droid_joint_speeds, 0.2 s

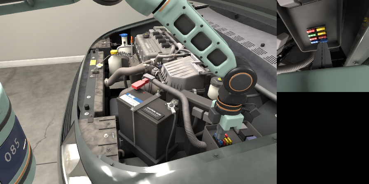R joints -17 79 -29 62 -140 -48 -18, 715 33 779, 0 0 -100, 0 -100 0, 0. Torso joints 225. Camera 414 -361 1240, 11 84 -53, 99 -15 -2

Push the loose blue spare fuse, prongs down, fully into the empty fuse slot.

[0.01, 0.07, 0.01, -0.04, 0.02, 0.03, 0.00, 1.00, 0.000]
